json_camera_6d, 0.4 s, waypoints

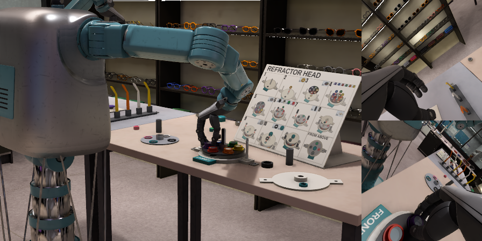R 90 67 1769, 0 98 21, -70 -15 70, 20, tips 15 30 125, 24 65 126, 7 65 125. L -266 -338 2290, 0 98 21, -58 17 -80, 36, tips 15 -21 125, 24 -72 125, 6 -73 125. Base. Camera 1340, 0 -98 -21
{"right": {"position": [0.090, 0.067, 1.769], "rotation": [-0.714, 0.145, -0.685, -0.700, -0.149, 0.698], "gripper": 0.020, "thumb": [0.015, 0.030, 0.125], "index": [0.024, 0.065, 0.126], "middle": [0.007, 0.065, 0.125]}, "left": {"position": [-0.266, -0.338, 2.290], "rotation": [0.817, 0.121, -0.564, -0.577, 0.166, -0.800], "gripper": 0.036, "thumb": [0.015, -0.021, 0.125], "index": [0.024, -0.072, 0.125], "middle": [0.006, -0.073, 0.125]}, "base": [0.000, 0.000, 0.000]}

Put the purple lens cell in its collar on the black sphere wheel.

{"right": {"position": [0.091, 0.068, 1.769], "rotation": [-0.714, 0.146, -0.685, -0.700, -0.148, 0.699], "gripper": 0.026, "thumb": [0.015, 0.026, 0.125], "index": [0.024, 0.068, 0.126], "middle": [0.007, 0.068, 0.125]}, "left": {"position": [-0.266, -0.338, 2.290], "rotation": [0.817, 0.121, -0.564, -0.577, 0.166, -0.800], "gripper": 0.036, "thumb": [0.015, -0.021, 0.125], "index": [0.024, -0.073, 0.125], "middle": [0.006, -0.072, 0.125]}, "base": [0.000, 0.000, 0.000]}
